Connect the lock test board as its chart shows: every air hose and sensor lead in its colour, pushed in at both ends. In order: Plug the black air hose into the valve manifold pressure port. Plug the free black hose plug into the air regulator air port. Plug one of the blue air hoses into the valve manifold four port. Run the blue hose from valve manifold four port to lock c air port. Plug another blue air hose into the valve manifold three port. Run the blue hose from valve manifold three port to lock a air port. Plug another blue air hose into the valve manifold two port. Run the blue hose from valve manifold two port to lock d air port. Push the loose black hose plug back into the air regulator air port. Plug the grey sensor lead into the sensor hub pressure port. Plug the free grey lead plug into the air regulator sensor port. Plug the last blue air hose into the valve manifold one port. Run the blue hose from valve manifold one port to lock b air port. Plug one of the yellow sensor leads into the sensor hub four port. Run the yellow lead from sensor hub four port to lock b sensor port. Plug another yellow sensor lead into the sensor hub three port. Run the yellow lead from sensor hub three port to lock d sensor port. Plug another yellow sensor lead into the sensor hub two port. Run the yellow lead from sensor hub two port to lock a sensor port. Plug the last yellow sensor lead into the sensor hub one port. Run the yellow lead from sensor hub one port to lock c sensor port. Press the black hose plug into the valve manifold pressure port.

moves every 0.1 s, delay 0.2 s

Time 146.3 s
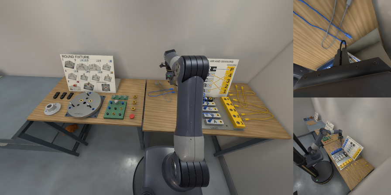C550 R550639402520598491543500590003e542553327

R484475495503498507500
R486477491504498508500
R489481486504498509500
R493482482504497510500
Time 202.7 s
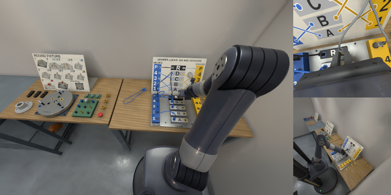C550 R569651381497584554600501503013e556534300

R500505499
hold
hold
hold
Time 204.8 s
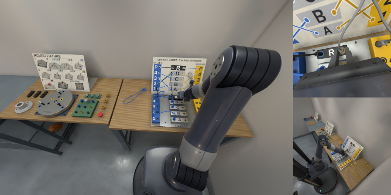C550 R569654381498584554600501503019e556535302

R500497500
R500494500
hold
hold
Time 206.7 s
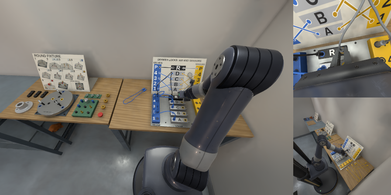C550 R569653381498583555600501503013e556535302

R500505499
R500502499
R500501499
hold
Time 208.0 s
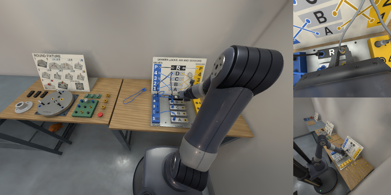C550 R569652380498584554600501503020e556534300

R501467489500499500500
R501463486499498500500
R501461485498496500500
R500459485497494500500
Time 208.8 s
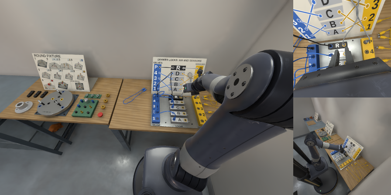C550 R569623370492587549599501514027e547525273

R473457485492480498500
R467463489491477497500
R461471494490474496500
R455482500489472494500
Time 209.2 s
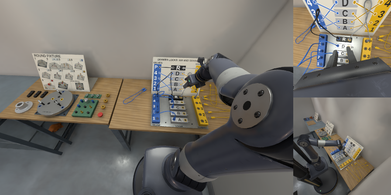C550 R558602363483592534590500543030e544525265

R450490505490470492500
R447495507491469491500
R447497508491469491500
R449499509493470490500
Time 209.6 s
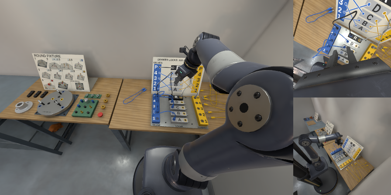C550 R537597363485598513563500578030e543525272

R452502510495472490500
R458507512496474491500
R464512516497476491500
R468517518498478491500
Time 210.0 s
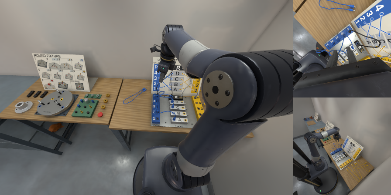C550 R518597367497600501530500595030e537528286

R469519519499478491500
R470520520501478491500
R469522521502478491500
R470524521502477491500
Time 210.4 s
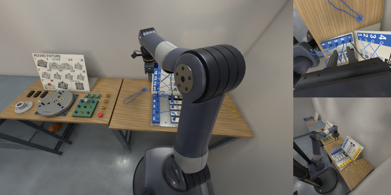C550 R503605374511599499496501600030e528534298

R471527523503477491500
R475532525504478491500
R479537526504478492500
R483539525504480493500
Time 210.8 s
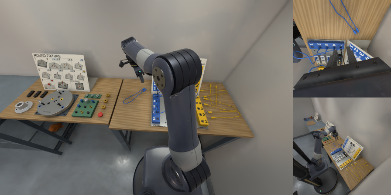C550 R490616384524597509462501593030e516542308

R486537523505482494500
R490528518504486496500
R495518511503491498500
R498508505
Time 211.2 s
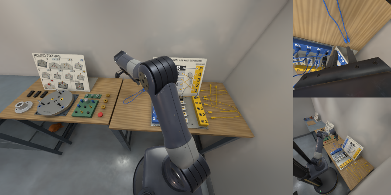C550 R483633395530593522437501578030e509550315

hold
hold
hold
hold
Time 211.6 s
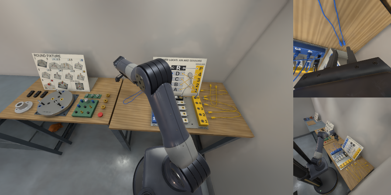C550 R481636397529592526434500575030e508551316

hold
hold
R502499498
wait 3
R505504502
R511510505
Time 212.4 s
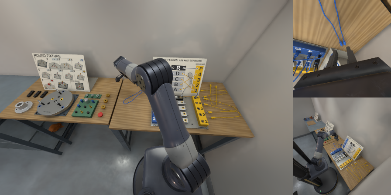C550 R482637397529592526434500575030e508551316

R520518510501500499500
R528524514
R531528515501500499500
R529527515502500499500
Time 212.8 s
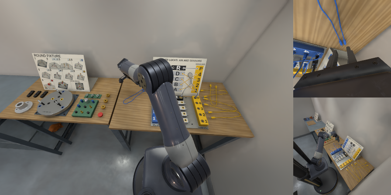C550 R489644401530592526434501575030e511553320

R521521511
R513513505501500499500
R507505502
hold
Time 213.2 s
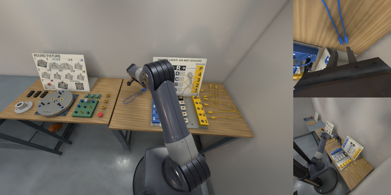C550 R498654406532591528434500575030e513557324

hold
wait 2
R502503501498499502483
R503507503496499505500
R505512505493498508500
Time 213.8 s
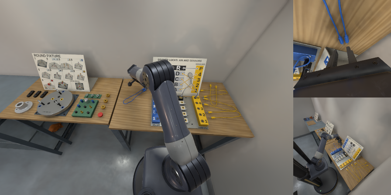C550 R499655407531591527433500575027e513558325

R506515506492498509500
R505516505494499507500
R503514503496499505500
R502510500
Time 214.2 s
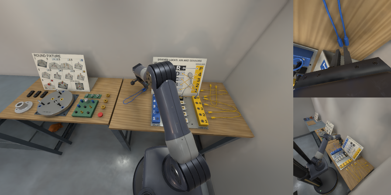C550 R501661410520596518432500573013e517562330

R501510499
R501511499
hold
hold
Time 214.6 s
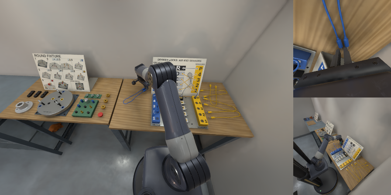C550 R500662411517597518431499572013e517563332

R502505499498500499488
R502501499
R501500499
hold
hold
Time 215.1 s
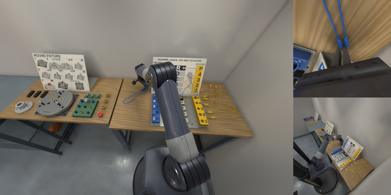C550 R501662410517597516431500572000e518563331

hold
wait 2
R500492498501501500530
R497485495502501499500
R490477488503502497500
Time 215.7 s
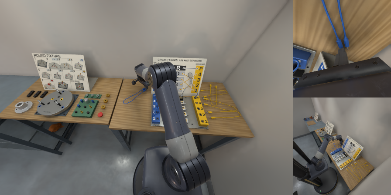C550 R501662410518597516431501573000e517563331

R483475481505504495500
R476479476506505493500
R474485473506505492500
R479491478505504494500
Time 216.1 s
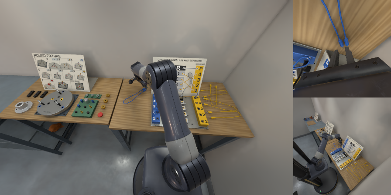C550 R495653404524595521435500576030e513556323

R487494486504503496500
R495497493
R499499497500500499500
hold
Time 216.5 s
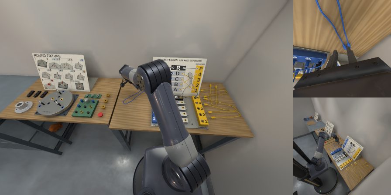C550 R487649396533591526439500579030e508554318

hold
hold
R503505501500499500483
R504512503500497500500
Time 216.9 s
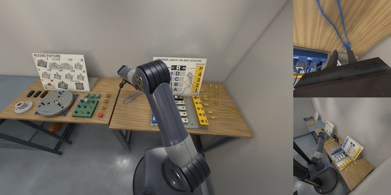C550 R487649396534591526439500579030e508554319

R506519505500494500500
R508524506500493500500
R506523504500495501500
R503517502500497501500
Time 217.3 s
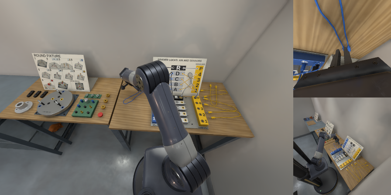C550 R489657398532591528433501574013e508557322

R502511501
R502507500
hold
hold
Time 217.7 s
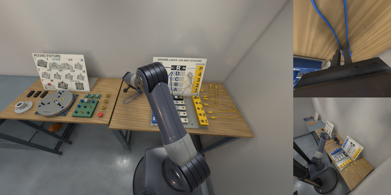C550 R490663399531591528431501572013e507559324

hold
R500499499501500500487
hold
hold
hold
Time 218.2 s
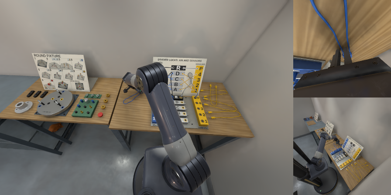C550 R490663399531591529431500572004e507559324

hold
hold
R503495497
R505492494
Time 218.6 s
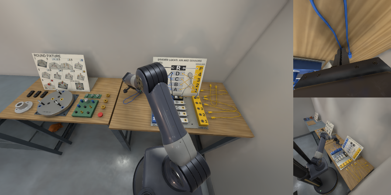C550 R490663399531591529431500572003e507559324

R508493490
R510497486
R508501488
R505504494
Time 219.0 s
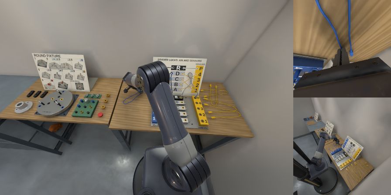C550 R492661396531591529431500572003e509555321

R503504497
hold
hold
hold
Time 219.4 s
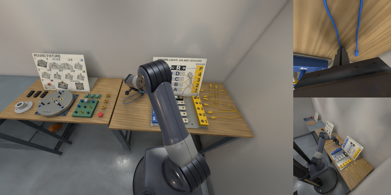C550 R494663394531591529431500573003e509555321

R501499500500500500513
hold
hold
hold
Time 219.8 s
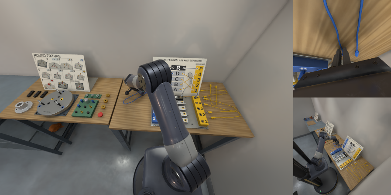C550 R494663394531591529431500573016e509555321

R500496498500500500504
R499489497
R497480495
R495472493
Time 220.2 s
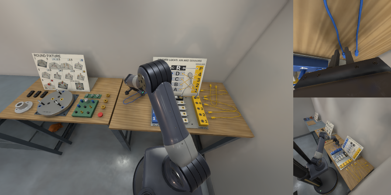C550 R493661393531591529431500573020e509554320

R494472493
R496477495
R499486497
R500494499
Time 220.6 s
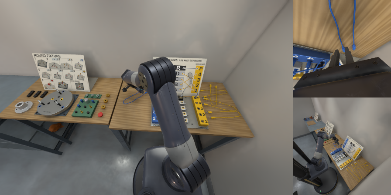C550 R491650391531591529431500572020e511549315

hold
R501499499
hold
R501499499501500499510
R502500500504500496500
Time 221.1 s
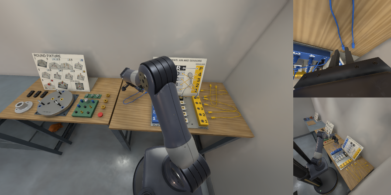C550 R491649391531591529431500572020e511549314

R503500501507501492500
R504501502512501487500
R504501503515501484500
R504501503515501484500
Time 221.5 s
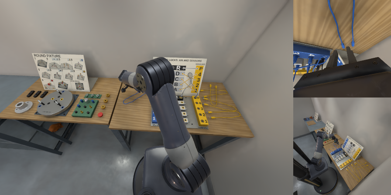C550 R492649392542583538432501573030e507550314

R504500503513501486500
R503500502510501490500
R502500500506501494500
hold
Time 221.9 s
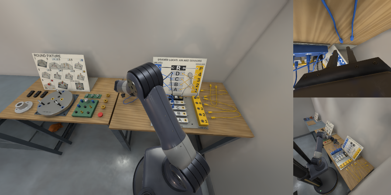C550 R493650393557564551433500574030e500555315

R501499499
hold
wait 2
R504502502500500500495
R507507505
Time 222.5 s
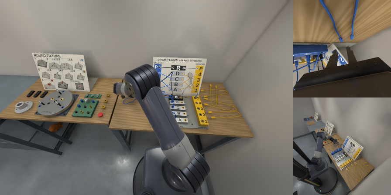C550 R493650393559562552434500575030e499556315

R512512510
R515516513
R515517512
R512515509
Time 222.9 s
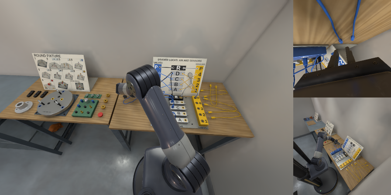C550 R497655397559562552434500575025e500559319

R508514506
R505512503
R503509501
R502505500
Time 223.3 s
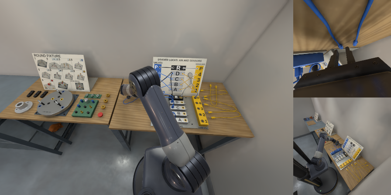C550 R501662400559562552434500575025e501563323

hold
R501500499
R501499499500500500475
hold
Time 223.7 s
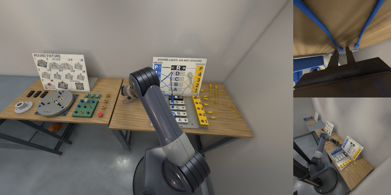C550 R501663401559562552434500575025e500564324

hold
hold
hold
hold
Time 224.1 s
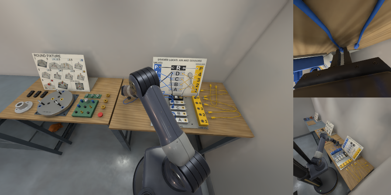C550 R501663401559562552434500575012e500564324

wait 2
R500496498
R498490496
R494481493499502501500
R491473490499505502500
R487464487498510504500
R484457484496514506500
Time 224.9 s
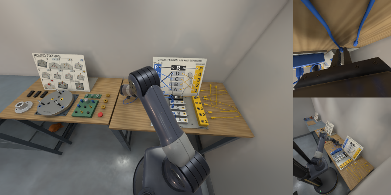C550 R499656398560563550436500577012e501560320

R483452482495518508500
R482451480495521509500
R481451479495524511500
R482453478496526512500
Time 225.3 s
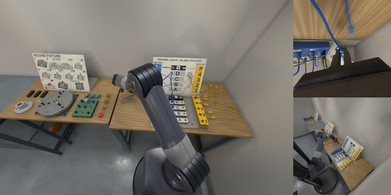C550 R492639392562571533454499589012e502554315

R483457476497528514500
R484463475498530515500
R484465474500533516500
R484466474502534517500
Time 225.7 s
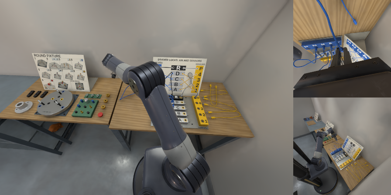C550 R484620382555584505491500600012e504552314

R484467474504533517500
R485468475506532516500
R486470476507530514500
R487472478507528512500
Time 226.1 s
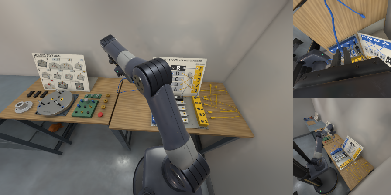C550 R476605371530595488539500592012e510545308

R487473479508526511500
R489475480509525509500
R490477480510525508500
R491481480511523508500
